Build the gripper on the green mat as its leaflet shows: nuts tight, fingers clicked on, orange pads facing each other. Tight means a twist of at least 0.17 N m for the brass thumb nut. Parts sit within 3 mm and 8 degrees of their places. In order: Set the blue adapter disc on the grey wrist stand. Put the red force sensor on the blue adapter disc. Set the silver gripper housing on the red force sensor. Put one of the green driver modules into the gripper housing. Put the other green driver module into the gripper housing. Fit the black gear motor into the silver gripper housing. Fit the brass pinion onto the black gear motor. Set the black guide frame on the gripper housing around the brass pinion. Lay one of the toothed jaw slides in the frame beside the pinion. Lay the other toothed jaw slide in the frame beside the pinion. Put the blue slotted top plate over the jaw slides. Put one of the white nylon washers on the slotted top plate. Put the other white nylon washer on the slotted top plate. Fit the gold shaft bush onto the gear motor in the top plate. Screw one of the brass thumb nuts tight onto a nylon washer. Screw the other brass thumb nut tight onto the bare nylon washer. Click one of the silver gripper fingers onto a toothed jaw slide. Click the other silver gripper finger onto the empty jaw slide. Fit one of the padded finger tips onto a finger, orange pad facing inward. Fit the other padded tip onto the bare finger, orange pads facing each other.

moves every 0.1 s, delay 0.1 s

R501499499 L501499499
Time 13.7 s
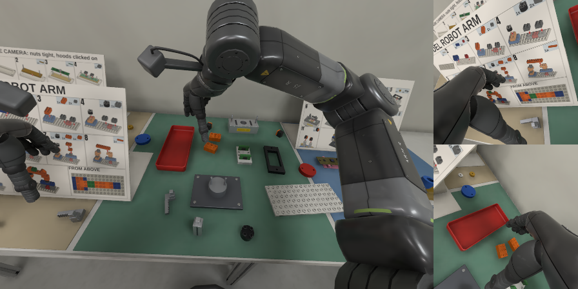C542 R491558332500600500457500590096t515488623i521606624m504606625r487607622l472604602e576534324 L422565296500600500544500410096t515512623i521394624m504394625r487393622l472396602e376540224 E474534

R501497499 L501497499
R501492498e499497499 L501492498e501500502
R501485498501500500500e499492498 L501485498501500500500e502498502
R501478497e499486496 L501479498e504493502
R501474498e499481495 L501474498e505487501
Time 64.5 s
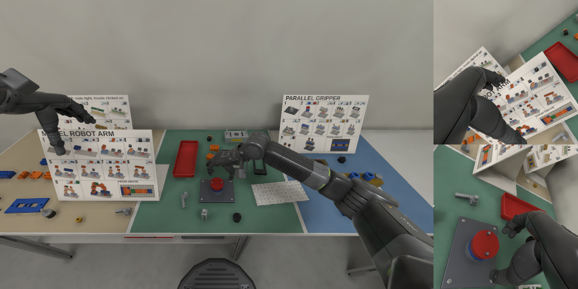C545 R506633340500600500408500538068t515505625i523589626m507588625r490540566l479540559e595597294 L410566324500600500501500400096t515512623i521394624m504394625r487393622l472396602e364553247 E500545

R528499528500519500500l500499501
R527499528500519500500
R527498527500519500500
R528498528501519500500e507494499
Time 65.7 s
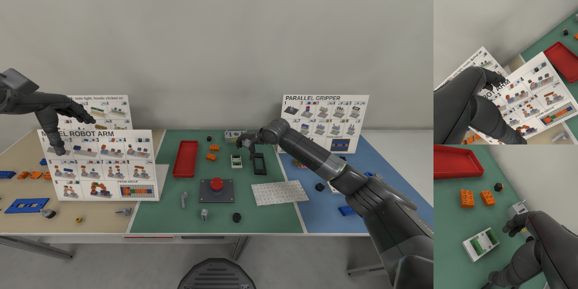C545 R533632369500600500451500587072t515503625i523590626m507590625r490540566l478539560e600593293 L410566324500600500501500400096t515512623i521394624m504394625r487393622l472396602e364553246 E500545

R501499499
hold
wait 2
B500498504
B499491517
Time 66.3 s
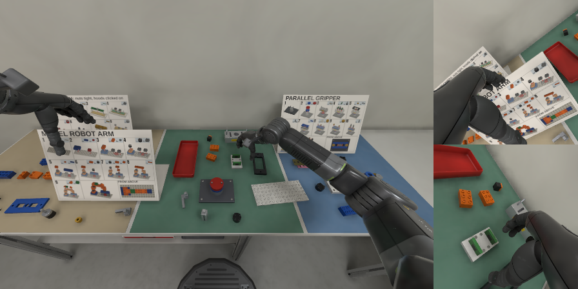C545 R533632370500600500451500587072t515503625i523590626m507590625r490540566l478539560e600593293 L410566324500600500501500400096t515512623i521394624m504394625r487393622l472396602e364553247 E500545

B499482534
B498474550
B498469561
B498466566
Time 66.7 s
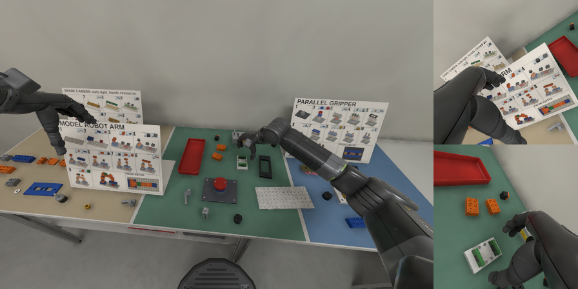C545 R534632369500600500451500587072t515503625i523590626m507590625r490540566l478539560e601593290 L411566324500600500501500400096t515512623i521394624m504394625r487393622l472396602e364553250 E500545

B499465566
B499469560
B499475549
B499484533
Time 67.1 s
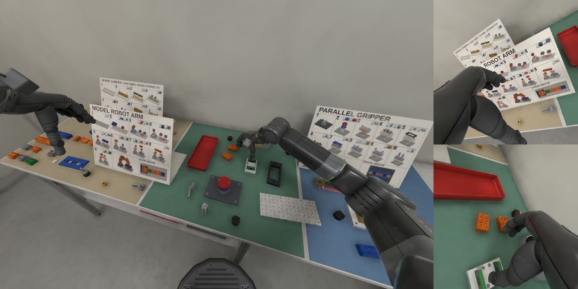C545 R533632370500600500451500587072t515503625i523590626m507590625r490540566l478539560e599593291 L410566324500600500501500400096t515512623i521394624m504394625r487393622l472396602e362553250 E500545

B499493515
hold
hold
hold
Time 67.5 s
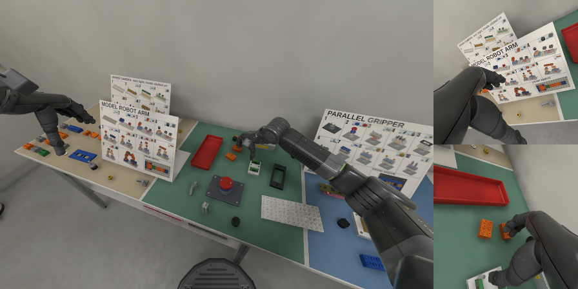C545 R533632370500600500451500587072t515503625i523590626m507590625r490540566l478539560e599593293 L410566324500600500501500400096t515512623i521394624m504394625r487393622l472396602e364553246 E500545

hold
hold
hold
hold
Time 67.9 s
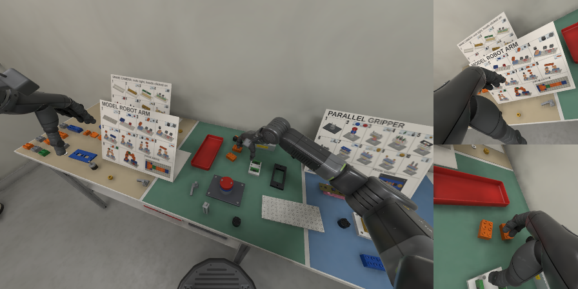C545 R533632370500600500451500587072t515503625i523590626m507590625r490540566l478539560e600593293 L410566324500600500501500400096t515512623i521394624m504394625r487393622l472396602e364553247 E500545

hold
R508496508500505500500
R517493517500509500500
R525490526500514500500
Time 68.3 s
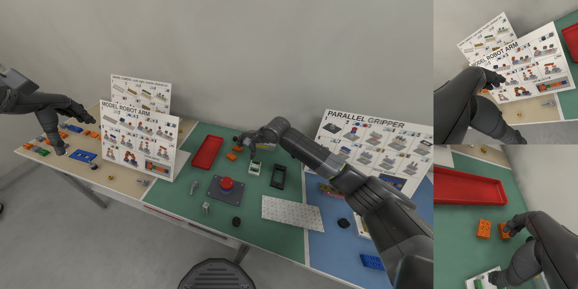C545 R535631372500600500455500589072t515503625i523590626m507590625r490540566l478539560e600593293 L410566324500600500501500400096t515512623i521394624m504394625r487393622l472396602e364553247 E500545

R528489530500516500500
R530487534501518500500
R532487535501519500500
R533486535501520500500
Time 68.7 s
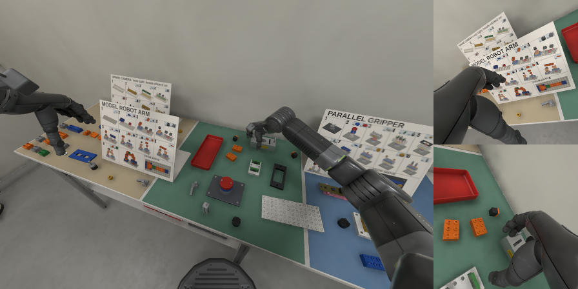C545 R545627384500600500475500597072t515503625i523590626m507590625r490540566l478539560e598590296 L410566324500600500501500400096t515512623i521394624m504394625r487393622l472396602e364553246 E500545

R533487535500520500500
R532488534500519500500
R530491532501519499500
R525499526501518499500
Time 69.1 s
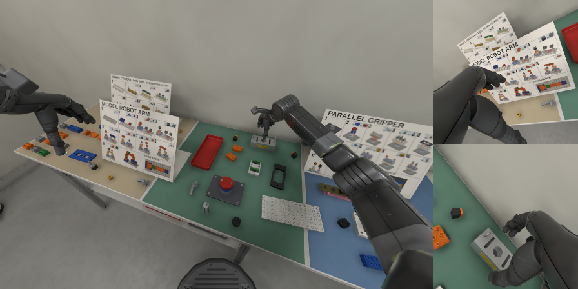C545 R558623398499600499502501600072t515503625i523590626m507590625r490540566l478539560e592585302 L410566324500600500501500400096t515512623i521394624m504394625r487393622l472396602e364553246 E500545

R518509519501517499500
R511518511501515500500
R505520505501512500500
R502515501500508499500
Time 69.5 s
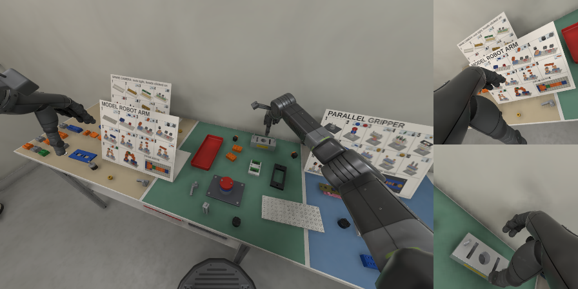C545 R564627405500600500524500597072t515503625i523590626m507590625r490540566l478539560e585583306 L410566324500600500501500400096t515512623i521394624m504394625r487393622l472396602e364553246 E500545

R501506499
hold
hold
hold
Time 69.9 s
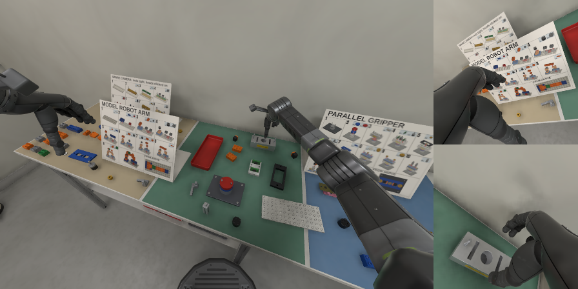C545 R564630405501600500529500596072t515503625i523590626m507590625r490540566l478539560e583584306 L410566324500600500501500400096t515512623i521394624m504394625r487393622l472396602e364553246 E500545

R501513499
R501528499
R501539498
R501537499t500502500i500498500m500497500
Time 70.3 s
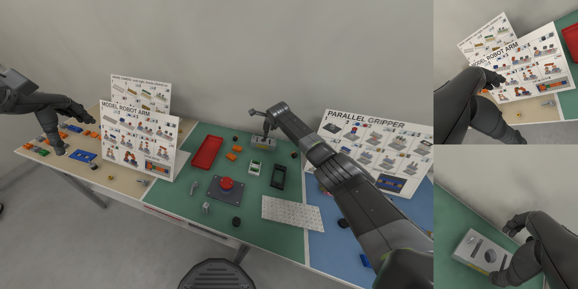C545 R564637405501600500528500596072t515503625i523590626m507590625r490540566l478539560e582586306 L410566324500600500501500400096t515512623i521394624m504394625r487393622l472396602e364553246 E500545

R501530498t500507500i500493500m500492500
R501521499t500511500i500489500m500488500
R501511499t500511500i500489500m500488500
Rt500504500i500489500m500495500
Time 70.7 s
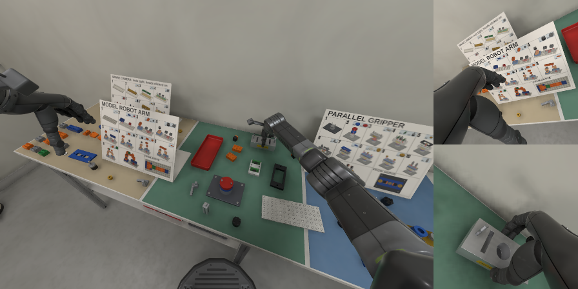C545 R565648405501600500528500596057t515510625i523582626m507581625r490540566l478539560e578590305 L410566324500600500501500400096t515512623i521394624m504394625r487393622l472396602e364553246 E500545

R501501499t500499500i500500499m500499500
Rt501512499i500495499m500493498r500500499l501500499
Rt502527496i499489498m499487496r500500497l501500497
Rt503537492i499483498m499482495
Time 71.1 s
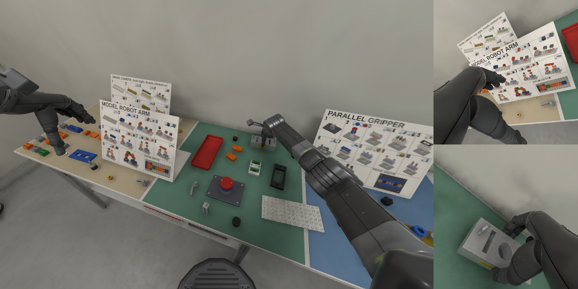C545 R564649405501600500529500596054t515510625i524579625m507579625r490540565l479539559e577590306 L410566324500600500501500400096t515512623i521394624m504394625r487393622l472396602e364553246 E500545

Ri498483497r500500497l501500497
Rt503537491i498481497m500480495r500500497l501501497
hold
R501496499r500500497l500500498e504496500
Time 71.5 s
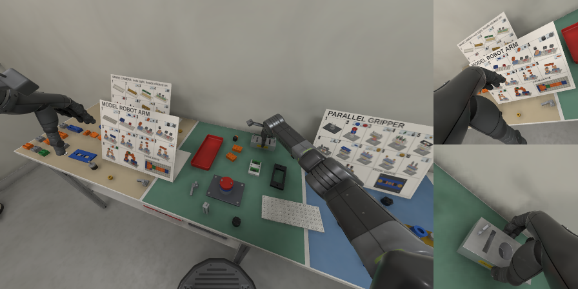C545 R564649405501600500528500596052t515512624i523578625m507579625r490540561l479539555e577590306 L410566324500600500501500400096t515512623i521394624m504394625r487393622l472396602e364553246 E500545

R501490499r500501497l500500498
R500481496
R498472492501500501500
R495468482r500501498l500501498
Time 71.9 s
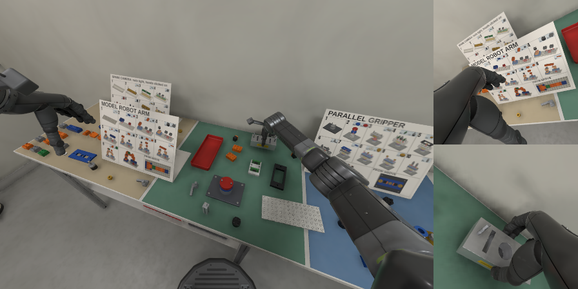C546 R564645404501600500529500596052t515512625i523578625m507578626r490541558l479540553e579589305 L410566324500600500501500400096t515512623i521394624m504394625r487393622l472396602e364553246 E500545

R490471470
R487474460
R484475455499501500500r499501499l500501499
R481475452
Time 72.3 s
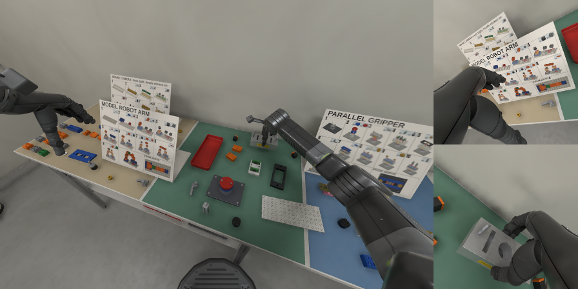C545 R560635392500600501529499596052t515512625i523578626m507578626r490542557l478541551e590591300 L410566324500600500501500400096t515512623i521394624m504394625r487393622l472396602e364553246 E500545

R476477452499501500500e517503487
R471480453e510503491
R466484454e502504496
R462488457499501500500e494507500
